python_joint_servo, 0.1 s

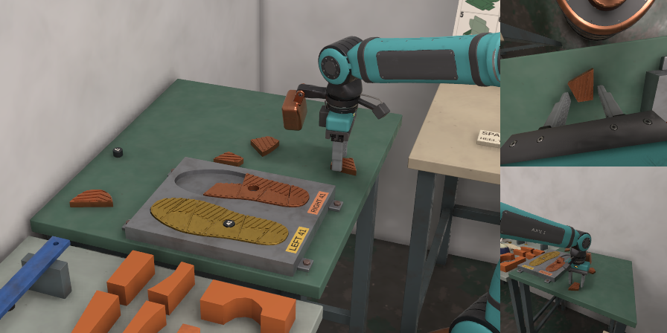R joints 18 -17 124 0 72 -30, 451 -126 23, 0 0 -100, -21 98 0, 52. Camera -86 1304 930, 40 -76 -52, -89 -46 -1
arm.servo_j([0.313, -0.291, 2.173, 0.002, 1.258, -0.527])
arm.gripper.move(0.052)

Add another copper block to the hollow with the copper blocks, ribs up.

arm.servo_j([0.314, -0.289, 2.177, 0.001, 1.253, -0.528])
arm.gripper.move(0.012)
